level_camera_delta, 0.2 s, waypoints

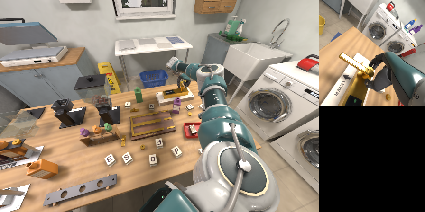R 184 513 694, 0 100 -1, 97 0 25, 40, tips 15 19 124, 23 74 125, 6 75 125, -10 41 66, -22 39 59. Base. Head -41 47. Camera 634, 0 73 68, 100 0 0

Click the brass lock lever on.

R500515501500499500501t500500500i500500500m500500500r500500500l501500499 B500500500
